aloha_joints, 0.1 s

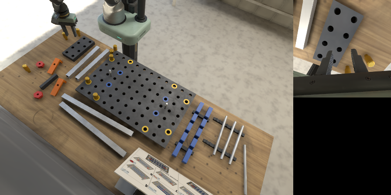R joints 13 6 6 133 0 41 -37, 377 -46 113, 0 1 -100, 50 -87 0, 38. Torso joints 520. Base. Camera 837 715 807, -44 -21 -87, -54 84 7
[0.234, 0.103, 0.098, 2.327, -0.006, 0.712, -0.651, 0.34, 0.520, 0.000, 0.000, 0.000]

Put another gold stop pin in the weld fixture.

[0.323, 0.114, 0.037, 2.317, -0.004, 0.709, -0.801, 0.34, 0.520, 0.000, 0.000, 0.000]
